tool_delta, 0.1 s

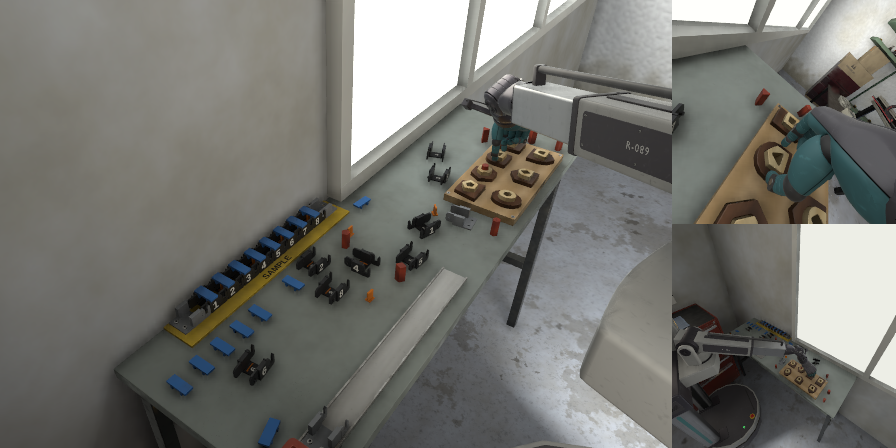R 417 716 1208, -1 100 1, 58 0 81, 21, tips 16 19 122, 15 76 123, 7 34 82, -8 30 73, -18 31 65. Base. Camera 761, 0 62 79, 100 0 0

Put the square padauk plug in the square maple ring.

R500505482500500497494t499504500i500494500m499503505r500501504l500502506 B500500500
